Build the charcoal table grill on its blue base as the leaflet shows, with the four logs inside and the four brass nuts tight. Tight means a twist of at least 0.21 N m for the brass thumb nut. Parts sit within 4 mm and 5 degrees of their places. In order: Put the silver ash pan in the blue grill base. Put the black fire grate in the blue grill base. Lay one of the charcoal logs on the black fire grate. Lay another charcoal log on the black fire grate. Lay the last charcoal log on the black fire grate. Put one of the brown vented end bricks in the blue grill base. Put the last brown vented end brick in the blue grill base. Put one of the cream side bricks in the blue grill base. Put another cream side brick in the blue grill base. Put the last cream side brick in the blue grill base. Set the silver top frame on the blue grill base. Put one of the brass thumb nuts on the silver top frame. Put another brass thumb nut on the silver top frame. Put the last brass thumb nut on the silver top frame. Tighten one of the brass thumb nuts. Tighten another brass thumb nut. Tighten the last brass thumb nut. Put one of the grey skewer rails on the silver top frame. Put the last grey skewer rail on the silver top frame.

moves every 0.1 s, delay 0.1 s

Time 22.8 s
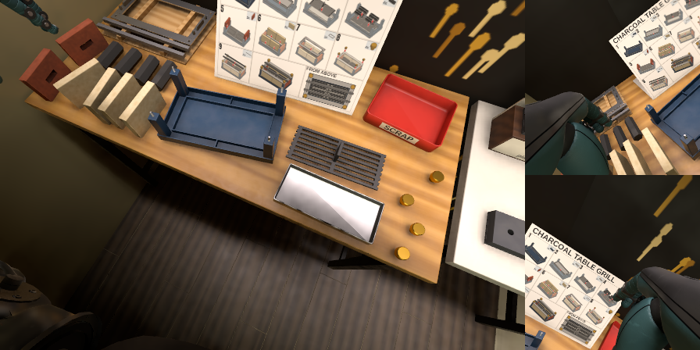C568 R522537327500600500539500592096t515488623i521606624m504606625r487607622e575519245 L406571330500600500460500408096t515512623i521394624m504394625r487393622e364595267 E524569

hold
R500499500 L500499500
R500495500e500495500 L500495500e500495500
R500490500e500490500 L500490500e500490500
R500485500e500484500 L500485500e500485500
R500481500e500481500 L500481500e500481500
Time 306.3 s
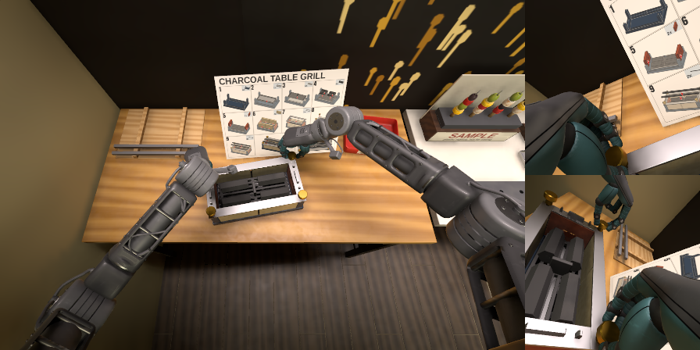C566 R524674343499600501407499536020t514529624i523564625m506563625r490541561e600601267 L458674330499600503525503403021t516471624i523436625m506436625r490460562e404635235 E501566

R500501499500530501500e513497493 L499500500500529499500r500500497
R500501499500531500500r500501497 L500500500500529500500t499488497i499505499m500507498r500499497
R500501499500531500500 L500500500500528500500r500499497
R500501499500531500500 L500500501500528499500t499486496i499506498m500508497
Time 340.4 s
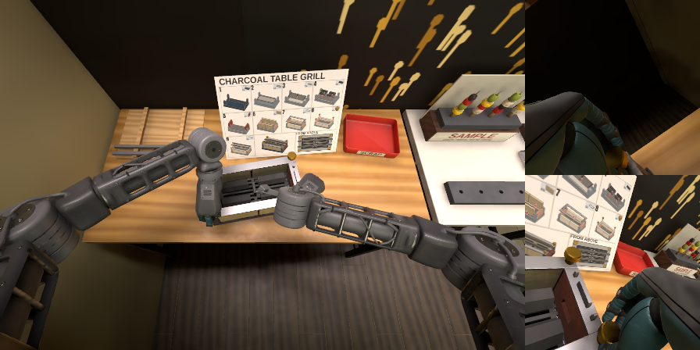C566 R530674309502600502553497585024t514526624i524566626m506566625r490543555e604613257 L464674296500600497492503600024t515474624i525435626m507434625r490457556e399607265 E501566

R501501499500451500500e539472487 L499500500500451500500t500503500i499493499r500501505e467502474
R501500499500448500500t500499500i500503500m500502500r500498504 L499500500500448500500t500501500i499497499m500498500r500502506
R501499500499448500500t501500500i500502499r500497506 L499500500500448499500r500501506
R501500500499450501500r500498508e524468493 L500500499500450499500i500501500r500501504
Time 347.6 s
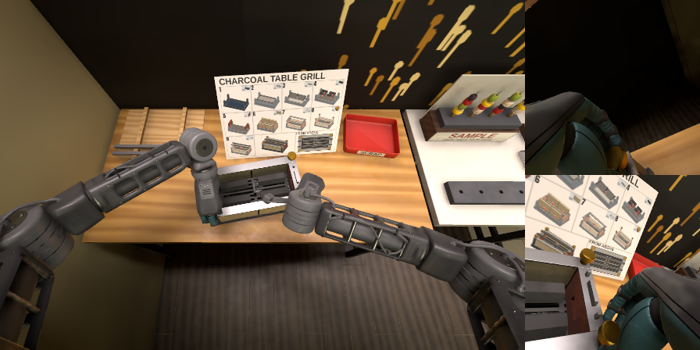C566 R531674309501600502531498595031t515523624i524569625m506570626r490542557e607617250 L464674296501600497468503595029t515476624i524432625m505431625r490457556e397608263 E501566

R500500499499448500500m500501500r500498507e539467489 L499500500500448500500r500501505e464500469
R500500500499448500500r500500506 L500500500501448499500m501499500r500501505
R501499501500450501500r500500504 L499500500501450499500r500501505
R501500499500453501500 L499501499500453499500i499499500r500501504
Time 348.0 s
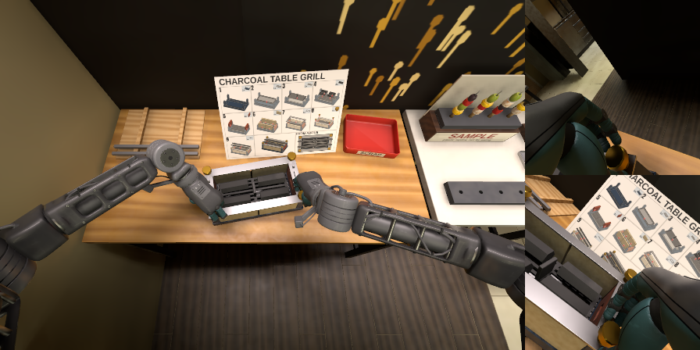C566 R530675309500600501459499591033t515523624i524570625m506571626r490540565e621604247 L464674296502600499412503548031t515476624i524430625m506430625r490458562e382608249 E501566

R501499501500459501500r500500501e510471508 L500500499500459499500r500501504
R500499502500466501500 L500500499500466500500
R501499501499470501500e500471517 L500500500500470500500
R501500501499471500500 L500500500501472499500
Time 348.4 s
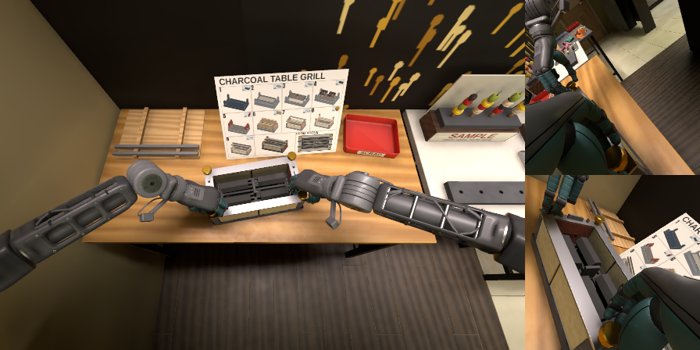C566 R530675309499600501418498558033t515523624i524570625m506571626r490540566e623593252 L464674296503600499400503496032t515476624i523430625m506430625r490459566e374606240 E501566

R501499503500472500500 L500500499501472499500e491499481
R500500501500472500500 L500500499500472500500e495508478
R500500500500472500500e492507506 L501500499500472500500e500516476
R500500500499469500500 L502500499500469500500e505525471
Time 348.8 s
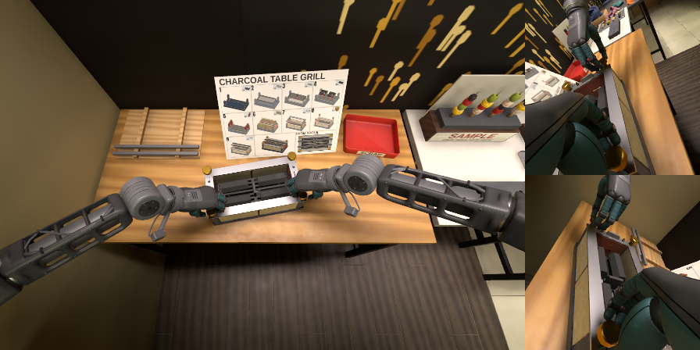C566 R530673309498600501402498522033t515523624i524570625m506571626r490540566e619588255 L464673297503600501409503458032t515476624i523430625m506430625r490459566e370607233 E501566

R499500499499463500500 L501501498500464500500e510531468
R500499501500458500500 L500501499500458500500
R500500500500453500500 L500500501500453501500
R499500500499449500500 L500500501500449501500
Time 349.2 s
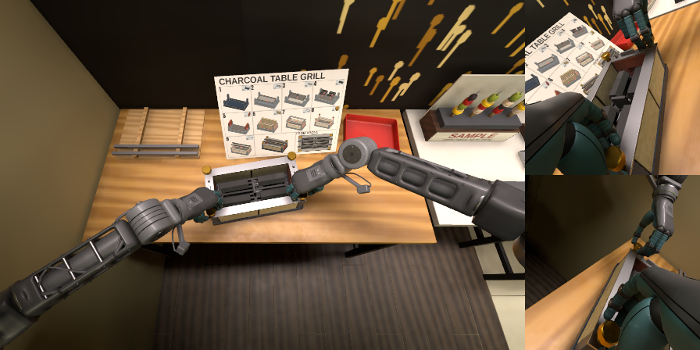C566 R531674309498600499404498471032t515523624i524570625m506571626r490540566e614593261 L464674296503600501441503419032t515476624i523430625m506430625r490459566e376618221 E501566

R500500501499448500500 L501500501501447501500
R500500501500448500500 L500500500501447501500
R500501500500448499500e455496524 L501500500500448501500
R499500500500449499500 L501500500500449501500
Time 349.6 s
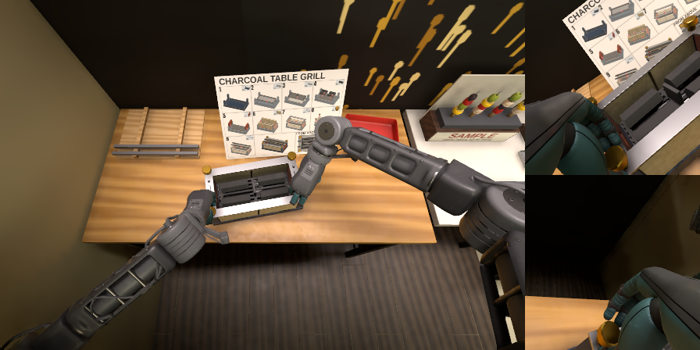C566 R530674309498600497458496409032t515523624i524570625m506571626r490540566e593596273 L464674297501600503522502403032t515476624i523430625m506430625r490459566e400639212 E501566

R500499502501454499500 L502500500500454501500
R501501501501462499500 L503500499499462501500
R501501501501477498500 L502500499499477501500
hold
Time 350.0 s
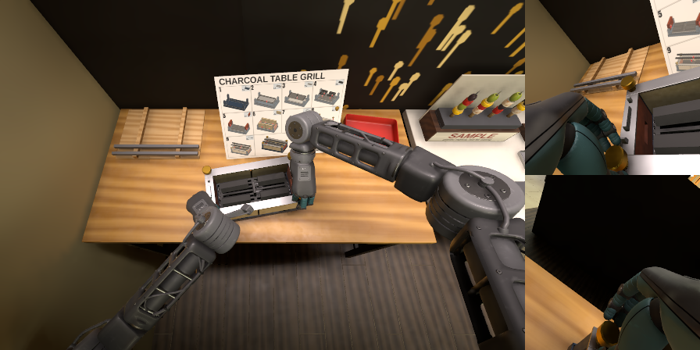C566 R530674309500600497510497401032t515523624i524570625m506571626r490540566e582594278 L464674297500600502569502428032t515476624i523430625m506430625r490459566e420647213 E501566

R500500500
hold
R500500500500500500500
hold
Rt500505500i499495500m500494500 L500500501t500495500i500504500m500505500
L499499501
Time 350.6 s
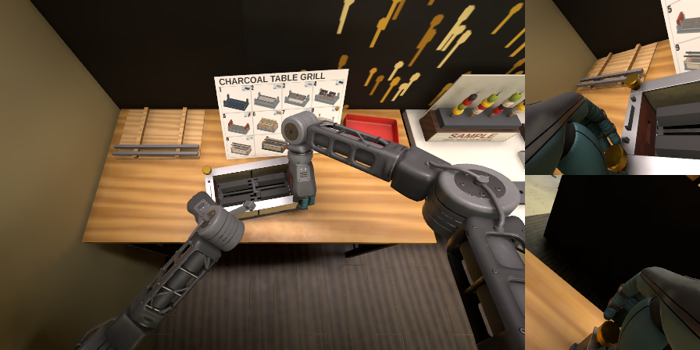C566 R531674309500600497512497401032t515523624i524570625m506571626r490540566e582594278 L464674296499600502570502429032t515476624i523430625m506430625r490459566e420647213 E501566

R500500500500501500500i500495500m500494500 L499499501i500504500m500505500
Rt500499500i500495500m500494500 L499500501501501500500t499501500i500504500m500505500
R500500500500509500500i500495500m500499500e505498499 L500500501501509500500i500504500m500501500
R500500501500523500500t501505499i500499499m500498498 L500500500500523500500i500504501
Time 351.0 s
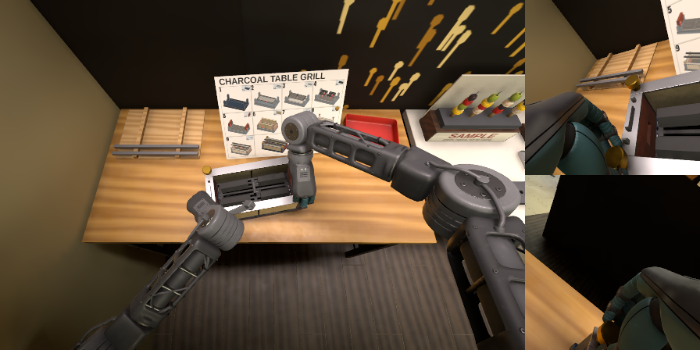C566 R530674309500600497510497401024t515525624i524564626m506564626r490540566e583594278 L464674297499600503569503427024t515475625i523435625m506436626r490459566e418646213 E501566

R500500501501536500500t501513497i499497498m500495497r500500498 L500500500500537500500t500499500i500499500m500501499e453485496
R500501500501546500500t502518495i498493497m500490496r500500497 L499500499500547500500t501492498i500502499m500505498r500500499
R500500500500551501500t502517495i498491497r500500497e542503481 L499500499500552500500t501485496i499506497m500508497r500500497
R500500500500553501500i499491498r500500497 L500500499499553500500t501480494i499509497m499509497
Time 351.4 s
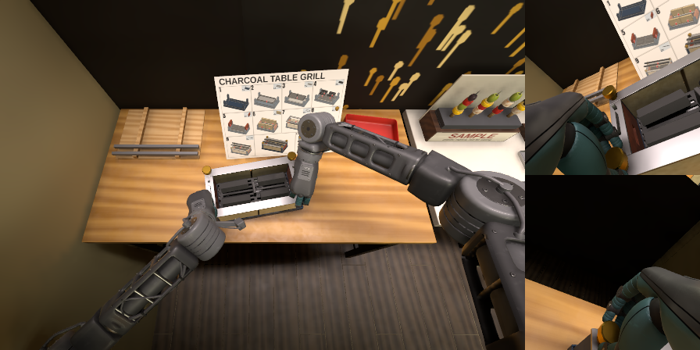C566 R531674309500600498456498410021t515528624i524564625m506564625r490540563e596596272 L464674297500600503519503402022t516474624i524436625m506436625r490459565e396637212 E501566

R500500500500553501500r500500497 L500500500499553499500t500482495r500500497e444454517
R500500500500553501500r500500497 L500500499500554499500r500500497
R500500500500550501500r500501497e538493473 L499500499500551499500t500483495
R501500500501546500500 L499500500499547499500r500499497
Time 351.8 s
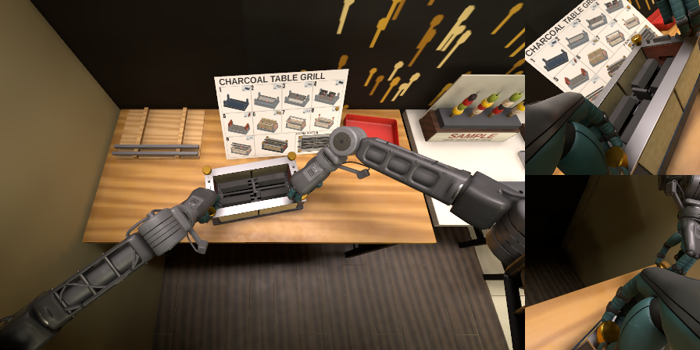C566 R531675309498600498406498466020t515528624i524563625m506563625r490540560e613595261 L464674296501600503445503417020t516472624i524437625m505437625r490459561e377619221 E501566

R501500500501543500500t501517495r500501498 L499500500499543499500
R501500500500538500500 L499500500500538499500e493475528
R501500499500533501500r500501498 L499500501499534499500t499484495r500499497e497477529
R500501499500531501500e510505486 L499500501499532500500e501482528
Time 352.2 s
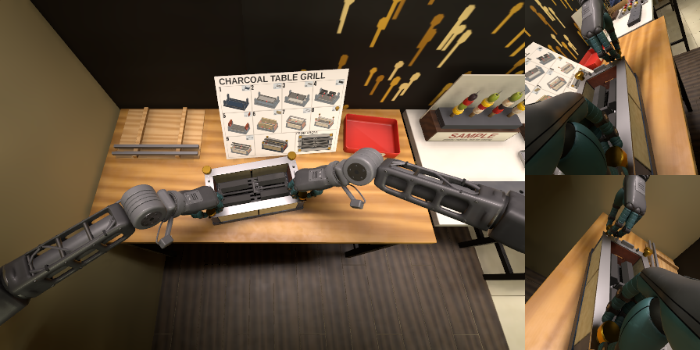C566 R531674309498600500403498525020t514528624i524563625m506564625r490542557e621590255 L464674296503600502408503462020t516472624i524437625m505437625r490458558e373608232 E501566

R500501499500532500500e508522479 L499500501500532500500
R499501499500534500500e504535474 L499500501500534500500
R500501499500535500500e499539474 L499500501499536500500
R500501500500539499500t504517495r500501500 L500500501499539501500
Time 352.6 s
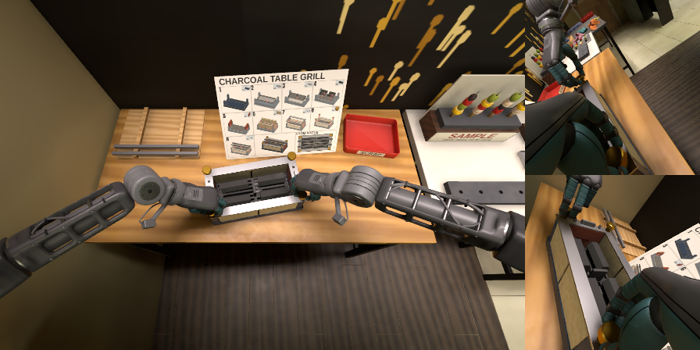C566 R530674309498600501425498566020t513528624i524563625m506564626r490542556e623602245 L464674296504600500400504509020t516472624i524437625m505437625r490457556e377608241 E501566

R500501500500544499500 L500500501500544501500
R500500500501549500500 L500500501500548500500
R500500500501552500500 L500500501500552500500e534500537
R500501500500553499500 L500500501500553501500t498484495r500499500e535493539
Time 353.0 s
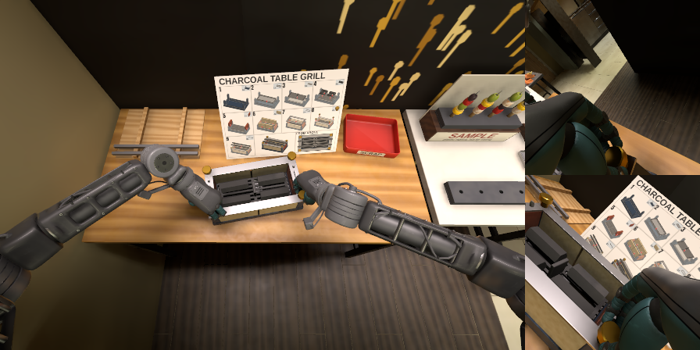C566 R530674309499600502479498598020t514528624i524563625m506564626r490543556e615616242 L464674296503600499426503567020t516472624i524437625m505437625r490457556e389610255 E501566

R500500500500554499500 L500500501500554501500
R500500500500551499500 L500500501500551501500
R500500500500545499500e455524509 L501499501500545501500e528493523
R499500499499533499500 L501499501500533502500e519488519
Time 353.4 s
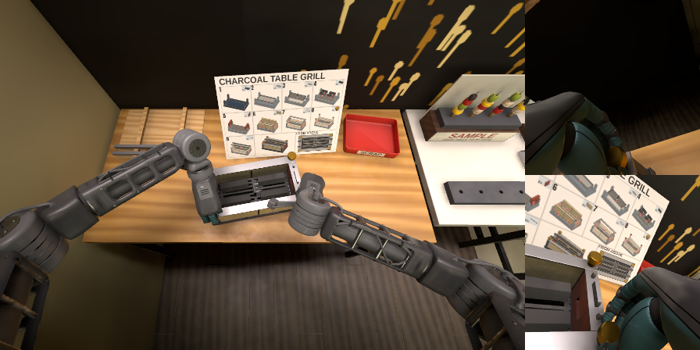C566 R531675309500600502550498586020t514528624i524563625m506564625r490543556e597629245 L464675296502600497491503600020t515472624i524437625m505437625r490457556e401607266 E501566

R499500499499517499500 L501499501500517501500
hold
hold
hold
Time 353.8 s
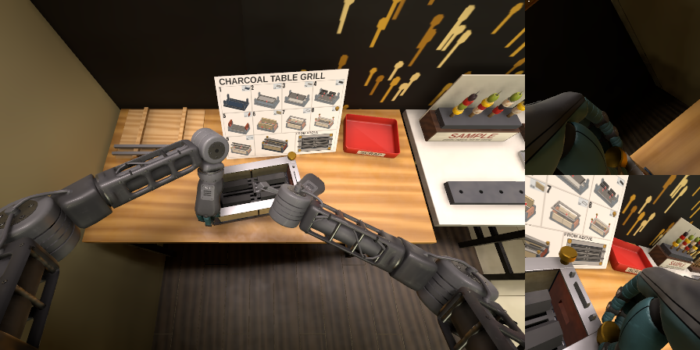C566 R530674309502600502568497573020t514528624i524563625m506564626r490543556e593630246 L464675296500600497513503599020t515472624i524437625m505436625r490457556e404605269 E501566

hold
R500500500499499500500t502509498i499496499m500495498 L500500501500499501500t499491498i499504499m500505498
R500500500499495500500t500501500i500499500m500499500 L500500500500495501500t500499500i500501500m500501500
R500500500500481500500t500498500i500502500m500502500 L500500500501481500500t500502500i500498500m500498500
R500500500500466500500t500496500i500504500m500504500 L500500500501466500500t500504500i500496500m500496500
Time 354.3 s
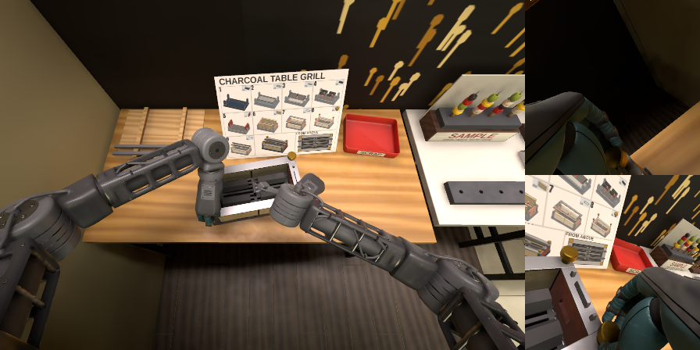C566 R530674309502600501566498575022t515527624i524564625m506564626r490543556e593630246 L464675296500600497510503599022t515473624i524436625m505436625r490457556e404605269 E501566

R500501500500456500500t500496500i500504500m500504500e544475494 L500500500500455500500
R501500500500450500500 L500500500500450500500
R501500499500448500500t500499500i500503500m500503500r500498504 L499500499500447499500i500498500m500497500r500502504
R501500499499448500500r500499505 L499501499500447499500i500498500r500501505e463497466
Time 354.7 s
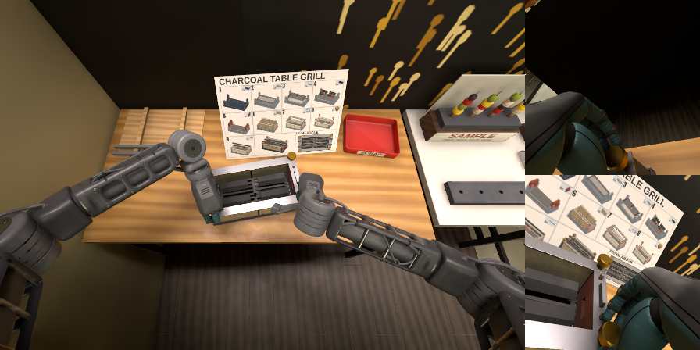C566 R530675310501600502513498599030t514523624i524568626m506569626r490543556e609621243 L464674296501600498452502588029t515476624i524432625m505432625r490457556e393607261 E501566

R500500500499450501500r500499505 L499500499500450499500m501498500r500501505
R501499501499453501500i499500500r500499505 L500499500500453499500i500499500r500501505
R502500500500458501500r500499504 L500500499500457499500r500501504
R501500501500463501500r500499503e508469516 L499500500500462500500r500501504
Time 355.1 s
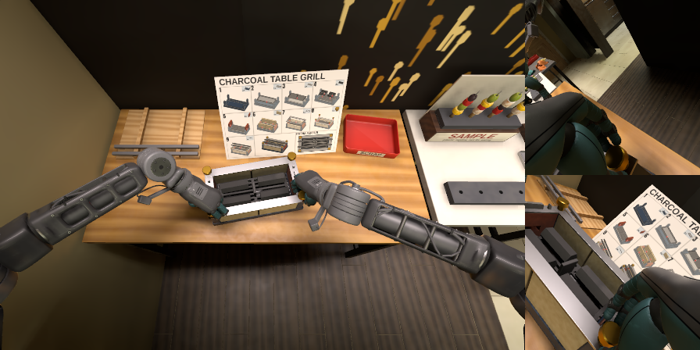C566 R530675309500600501438499578032t514523624i524570626m506571626r490541563e622605244 L464675296503600499403503526032t515476624i524430625m506429626r490459563e377605244 E501566

R501500502499466501500r500499502 L500500499501466500500
R502499503499468500500 L500500499501468500500
R501500501500468500500 L500501498500468499500e492506477
R500500501500467500500 L500501499500467499500e497517472
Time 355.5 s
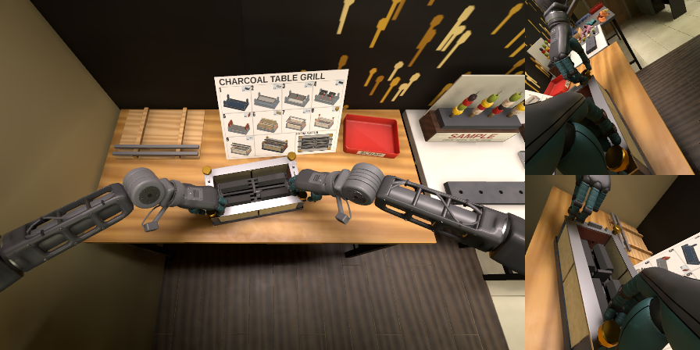C566 R531675309499600501408498540032t514523624i523570626m506571626r490540566e622597251 L464674296503600501403503476032t515477624i524430625m506429626r490459566e372604236 E501566

R500500500499465500500 L502501498500466500500e503526469
R499499500499462501500 L501500499500462500500e509531468
R499499500500459501500 L501500500500459500500
R499500501500455500500 L500500500500454501500
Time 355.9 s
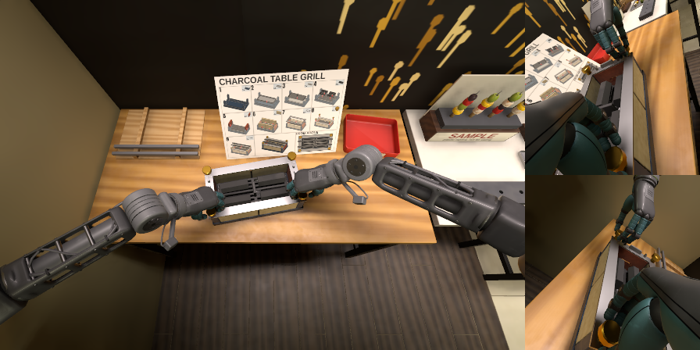C566 R531674309497600499401497488032t514523624i523570626m506571626r490540566e615599258 L464674296503600501428503431032t515477624i524430625m506429626r490459566e374616223 E501566

R500500501500451500500 L500499501501449501500
R500500501500448500500 L501500500501447500500
R500500500500447499500e455496530 L501501500500446500500
R499500500500447499500 L500500501500446501500
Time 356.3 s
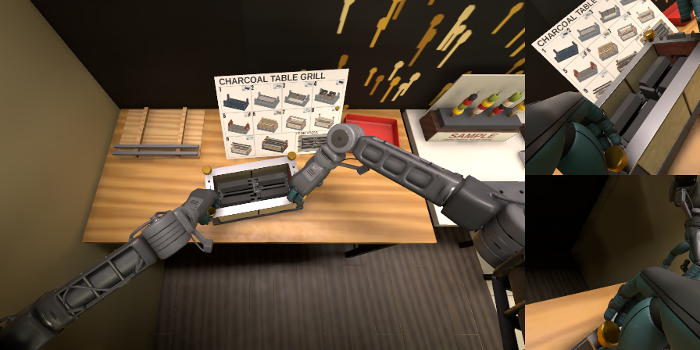C566 R531674309497600498433496426032t514523624i523570626m506571626r490540566e598600269 L464674296503600503492503400032t515477624i524430625m506429626r490459566e391633214 E501566

R500500501500448499500e457488524 L501500500500447502500
R500501500500453498500 L502501499499452501500
R500500502501460498500 L502500500499459501500
R500500501501474499500 L501500500499474501500
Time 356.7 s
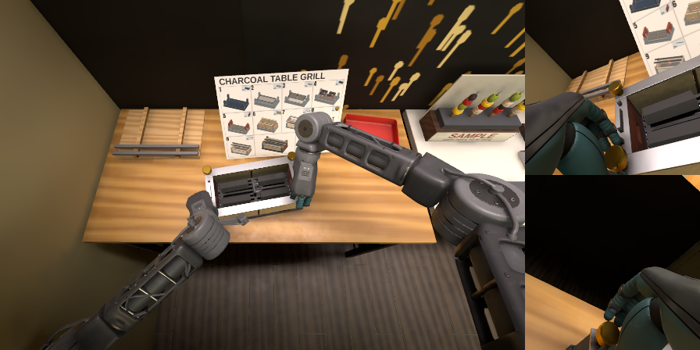C566 R530674309499600497497497400032t514523624i523570626m506571626r490540566e583597277 L464674297501600503560502420032t515477624i524430625m506429626r490459566e415645214 E501566

R501500500500489499500
L501501499500498501500
R500501500
hold
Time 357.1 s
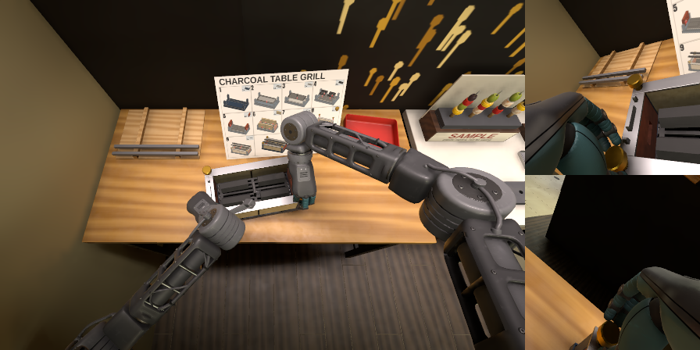C566 R531674309500600496514496401032t514523624i523570626m506571626r490540566e581596277 L464674297499600503573502431032t515477624i524430625m506429626r490459566e419646215 E501566

Rt501503501i500496500m500495500 Lt500497500i500503500m500504500
Rt501504501i500495500m500494500 L500499501t500496500i500504500m500506500
Rt500505500i500494500m500494499 L499499501500501500500i500504500
Rt500506500i500494500m500494500 L499499501t500497500i500504500m500506499
